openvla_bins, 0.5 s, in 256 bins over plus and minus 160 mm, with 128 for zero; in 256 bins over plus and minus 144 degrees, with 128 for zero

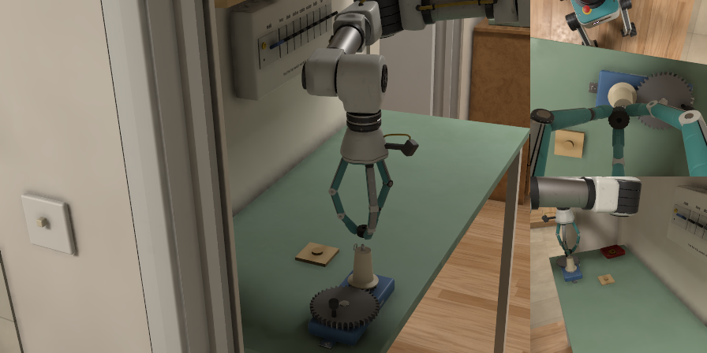R 183 97 1436, 6 91 42, -77 31 -55, 20, tips 0 -15 199, 14 8 199, -15 9 199. Base. Camera 844, -6 -91 -42

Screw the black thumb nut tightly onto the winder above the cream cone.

128 135 129 128 127 128 7 128 128 128 128 128 128 128 128 128 128 128 128
